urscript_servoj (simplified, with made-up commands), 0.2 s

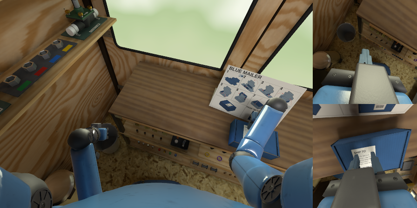R joints 41 22 82 -6 -101 -22, 445 -558 106, -3 -10 -99, -34 -93 11, 35. L joints 15 -20 139 8 -89 -13, 391 266 182, 50 -1 -86, -1 -100 0, 0. Torso joints 706. Base. Head 0 56. Camera 101 -1 860, 56 0 -83, 0 -100 0
right: servoj([0.7118, 0.3905, 1.4231, -0.0971, -1.7659, -0.3799])
right: rq_move(160)
left: servoj([0.2533, -0.3561, 2.4219, 0.1320, -1.5535, -0.2278])
left: rq_move(255)
set_torso([0.706])
set_base([0.000, 0.000, 0.0000])
set_head([-0.0004, 0.9771])

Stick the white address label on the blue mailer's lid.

right: servoj([0.7531, 0.4129, 1.3318, 0.0123, -1.7064, -0.3791])
left: servoj([0.2567, -0.3550, 2.4202, 0.1336, -1.5536, -0.2303])
set_base([0.000, 0.000, -0.0001])
